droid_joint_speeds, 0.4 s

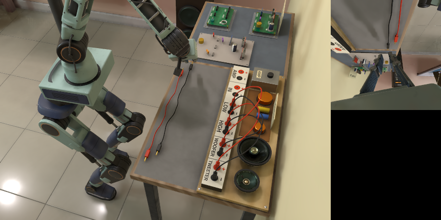R joints -16 18 -26 117 54 63 35, 456 122 946, 6 62 -79, -97 -14 -19, 21. Torso joints 275. Base. Camera 630 -831 1801, -19 61 -77, 97 24 -5

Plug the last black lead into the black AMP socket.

[0.18, 0.32, 0.12, 0.14, 0.52, 0.14, -0.05, 0.85, 0.000, 0.000, 0.000, 0.000]
